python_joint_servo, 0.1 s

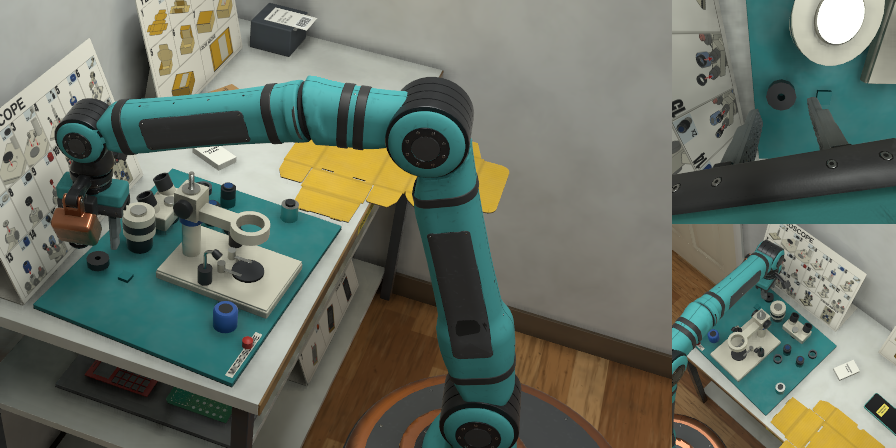R joints 1 13 94 0 72 -93, 781 -11 76, -1 0 -100, -100 -4 1, 51. Camera 249 1182 1158, 8 -78 -62, -98 -18 10
arm.servo_j([0.015, 0.235, 1.646, -0.002, 1.264, -1.624])
arm.gripper.move(0.051)

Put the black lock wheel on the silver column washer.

arm.servo_j([0.018, 0.254, 1.688, -0.001, 1.199, -1.627])
